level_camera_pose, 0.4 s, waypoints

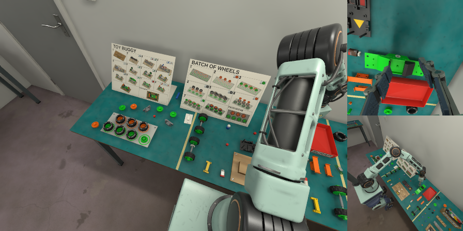R 612 644 389, 19 98 0, -11 2 99, 63. Base. Camera 767, 0 82 57, 100 0 0
R653661347519598500489502599063 B500500500

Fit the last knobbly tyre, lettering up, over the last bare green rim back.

R676661353522598499501501600063
